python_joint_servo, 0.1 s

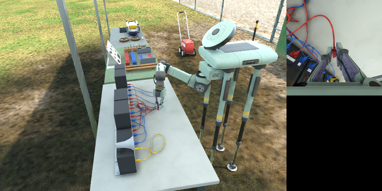R joints 40 107 -68 113 111 -93 22, 629 180 959, 9 14 -99, -84 55 0, 12. Torso joints 572. Base. Camera 831 1345 1808, -7 -85 -53, -99 12 -7
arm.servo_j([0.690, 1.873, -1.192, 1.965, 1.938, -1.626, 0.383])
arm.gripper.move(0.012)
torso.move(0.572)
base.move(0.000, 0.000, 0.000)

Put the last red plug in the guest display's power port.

arm.servo_j([0.863, 1.884, -1.153, 2.018, 1.959, -1.641, 0.525])
arm.gripper.move(0.000)
